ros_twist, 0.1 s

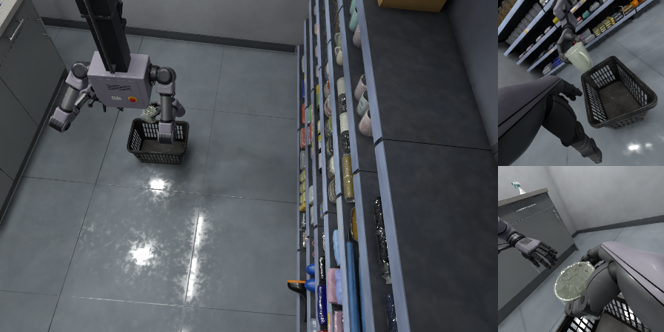R 150 -43 489, -30 82 -49, 94 34 0, 73, tips 15 4 124, 25 92 125, 5 91 126, -14 85 121, -36 86 109. L 169 220 460, 2 -8 -100, -17 98 -8, 96, tips 15 12 123, 26 -105 124, 5 -106 125, -16 -106 122, -40 -102 103. Base. Camera -1319 -597 2431, 49 -6 -87, 2 -100 8

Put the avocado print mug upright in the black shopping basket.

right_twist: {linear: {x: 0.000, y: -0.001, z: -0.088}, angular: {x: 0.00, y: 0.00, z: 0.00}}
right_gripper: {position: 0.058}
right_thumb: {thumb_x: 0.000, thumb_y: 0.000, thumb_z: 0.000}
right_index: {index_x: 0.000, index_y: 0.000, index_z: 0.000}
right_middle: {middle_x: 0.000, middle_y: 0.000, middle_z: 0.000}
right_ring: {ring_x: 0.000, ring_y: 0.000, ring_z: 0.000}
right_little: {little_x: 0.000, little_y: 0.000, little_z: 0.000}
left_twist: {linear: {x: 0.001, y: -0.001, z: -0.089}, angular: {x: 0.00, y: 0.00, z: 0.00}}
left_gripper: {position: 0.096}
left_thumb: {thumb_x: 0.000, thumb_y: 0.000, thumb_z: 0.000}
left_index: {index_x: 0.000, index_y: 0.000, index_z: 0.000}
left_middle: {middle_x: 0.000, middle_y: 0.000, middle_z: 0.000}
left_ring: {ring_x: 0.000, ring_y: 0.000, ring_z: 0.000}
left_little: {little_x: 0.000, little_y: 0.000, little_z: 0.000}
cmd_vel: {linear: {x: 0.000, y: 0.000}, angular: {z: 0.00}}
